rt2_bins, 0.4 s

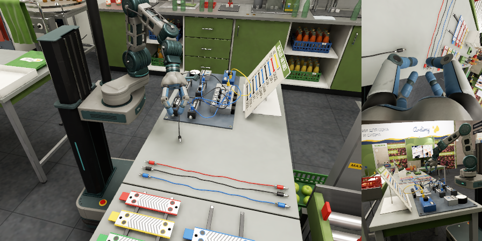R 401 -185 1003, 16 -62 -77, -55 -71 45, 35, tips 0 -27 157, 27 0 158, 0 27 157, -27 0 158. Base. Camera 572 -1043 1584, -14 80 -59, 99 17 -1

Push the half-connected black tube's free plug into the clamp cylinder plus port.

0 105 137 92 87 115 130 199 128 128 128 128 128 128 128 128 128 128 128 128 128 128 128
